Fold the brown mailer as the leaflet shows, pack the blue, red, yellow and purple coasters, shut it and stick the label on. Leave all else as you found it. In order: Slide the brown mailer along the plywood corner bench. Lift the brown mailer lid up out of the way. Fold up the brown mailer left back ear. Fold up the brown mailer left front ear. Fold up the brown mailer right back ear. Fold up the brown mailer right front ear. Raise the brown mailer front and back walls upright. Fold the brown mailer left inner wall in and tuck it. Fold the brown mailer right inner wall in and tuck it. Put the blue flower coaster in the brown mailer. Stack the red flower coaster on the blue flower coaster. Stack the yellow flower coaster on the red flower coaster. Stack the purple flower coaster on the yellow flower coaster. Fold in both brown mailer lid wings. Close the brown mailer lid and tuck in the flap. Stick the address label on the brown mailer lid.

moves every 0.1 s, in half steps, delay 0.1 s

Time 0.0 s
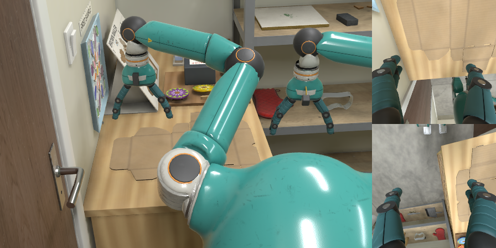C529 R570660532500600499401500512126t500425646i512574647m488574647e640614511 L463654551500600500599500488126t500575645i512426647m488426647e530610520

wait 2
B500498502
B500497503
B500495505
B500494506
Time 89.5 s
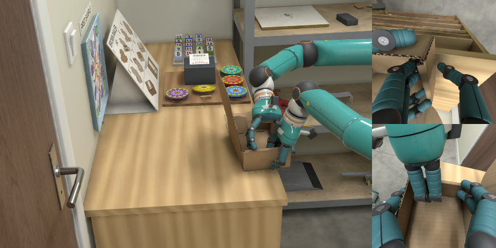C529 R554686551506559420404481479100t500440645i512560645m488555646e597655655 L553692542468594512506514401015t500514645i512481646m488483648e605641470

Rt500505501i500493502m500496501 Lt500496500
Rt500508501i500491502m500494501 Lt500496500
hold
Lt500496500
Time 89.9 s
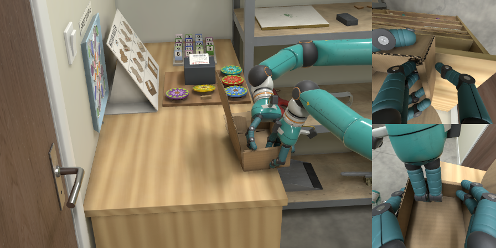C529 R554686551506560420404482479097t500442646i512560645m488552647e597655655 L553692542468594512507515401010t500509645i512481646m488483647e605641470

Rm500498500 Lt500499500i500501500
Rt500505501 Lt500491496i500508498m500509497
Rt500504501i500492502m500499500 Lt500484491i500514495m500516494
R497524502t500503500i500493502m500501500 Lt500480488i500517494m500520492
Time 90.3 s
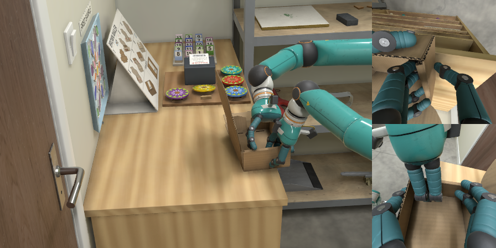C529 R554686551506560420404482479096t500443646i512560645m488550647e597655655 L553692542468594512507515401006t500507645i512483646m488484647e605641470

R497526502t500502500 Li500514494
R498530504t500501500i500494502m500502500 Lt500481489i500515494
R498534504
R497538502t500501500i500495501
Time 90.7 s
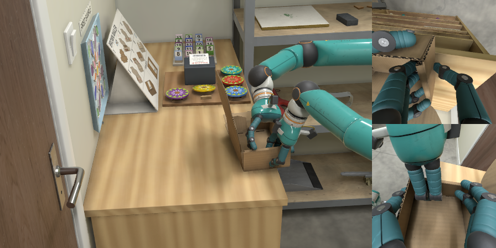C529 R554686551506559419404481479097t500442646i512560645m488551647e598656655 L553692542468594512507515401004t500506644i512485645m488485646e605641470

R497538502m500501499
R498538504e497500492
R498538504m500501500
Rt500501500m500501500
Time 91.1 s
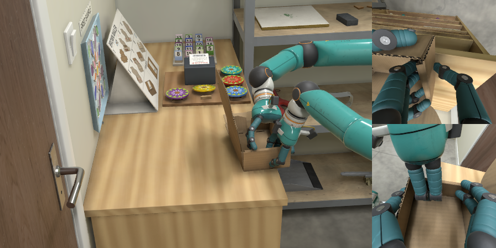C529 R554687551505558419404479479098t500441645i512560645m488552646e598656656 L553692542468594512507515401004t500506644i512485645m488486646e605641470

hold
Rm500501500 Lt500484491i500512495m500516493
Lt500486493i500510497m500514495
L497496500t500487494i500509497m500512495
L497490500499498498500t500488494i500508497
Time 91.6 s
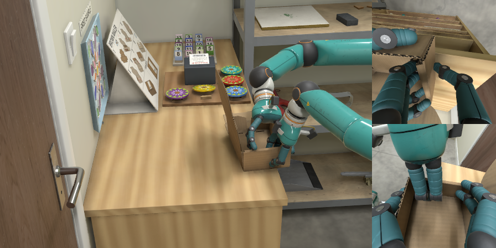C529 R554687550505558419404479479099t500440645i512561645m488553647e598656656 L553692542468594512507515401004t500506644i512485646m488485646e605641470

L497486500497498500500t500489495m500511496
L498482501i500507498
Rt500503500i500493502m500499500 L497474502497500500500t500489495m500510496
L497472502i500506498
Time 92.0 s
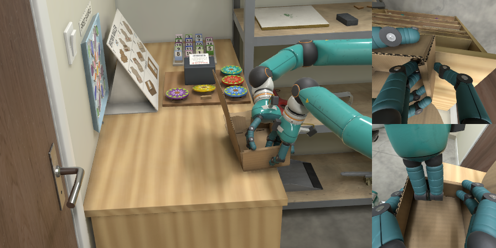C529 R554687550505559419404479479100t500441645i512562644m488554646e598655655 L553689543469595510508513401005t500507645i512485646m488486647e605640471

Rt500503501 L496476501498498501500t500489494
Rt500504501i500491502m500498500 L496476501497498500500m500509496
Ri500491503 L496478501
Rm500498501 L496482501
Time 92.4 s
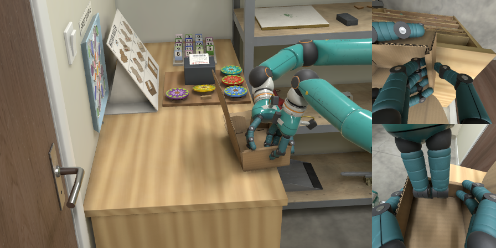C529 R554687551505559419404480479099t500441645i512563644m488553646e598655655 L553684543469595508508511401005t500507645i512485646m488486647e604637473

Rt500504501 Li500505498
hold
Rt500505501i500489503m500498500 L498498501
Rt500507501i500488503m500497500 Lt500485492i500509496m500512495
Lt500479488i500513494m500517493
Lt500479487i500514494
Rt500505500 L497500500t500478487m500517492
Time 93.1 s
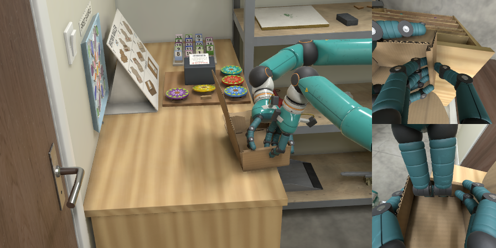C529 R554687551505559419404480479097t500443646i512563645m488550647e598655656 L552684543469595508509511401004t500507645i512486646m488486646e604637473

Rt500504500i500489502 L498502501
Rt500503500m500501500 L498506501
Rt500502500i500490502 L497512500
Ri500491502m500502500 L497516500
Rt500501501m500503500 L497520500
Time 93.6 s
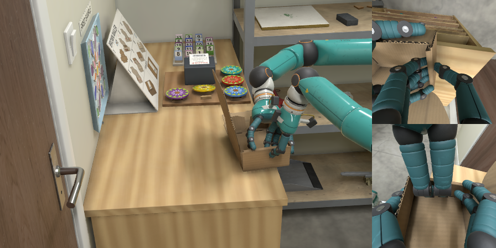C529 R554687551504559419404479479097t500442645i512563644m488550647e598655656 L553684543469595508508511401003t500507644i512485646m488486646e604638473

Ri500492503 L496524498
L498524497
Rt500501500i500493502
Rm500503500
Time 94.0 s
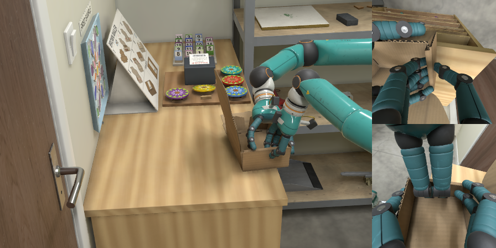C529 R554687551504559419404479479098t500441646i512563645m488550647e598655656 L553685543468594509508512401003t500506644i512485646m488486646e604638472

hold
hold
R499518506507500492500 L497518500
R501500512506500495500t500500501i500494502m500506500 L497514500
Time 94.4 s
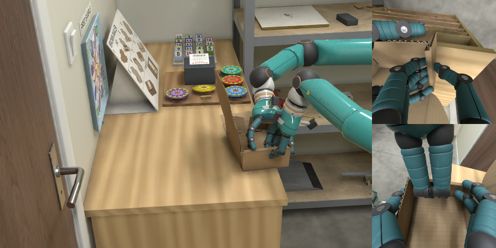C529 R554687551504559419405478479099t500442646i512563645m488551647e598655656 L553685543468594509508512401003t500506644i512485646m488486646e604638472

R500480523t500496500i500498502m500510500 L497510500
R501464537502502493500t500497500i500498502m500507500 L499508498
R501454554502504489500t500491500i500509501m500513500 L500506497
R501454570504504482500t500497500i500502501m500504500
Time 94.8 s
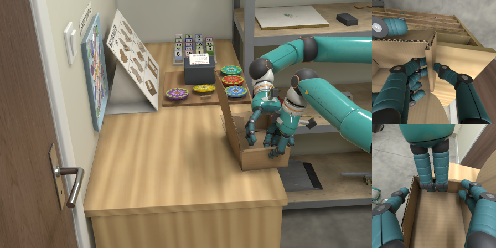C529 R554682557505560420404481480104t500439646i512561647m488560647e599653659 L552685543468594509508512401003t500506644i512485646m488486646e604638473

R498464587504504482500t500490500i500509500m500510500e521472544
R499476594505502486500t500496500i500502500m500502500
R497488598503500490500t500491500i500510499m500510499
R495496599501500492500t500498500i500502500m500502500
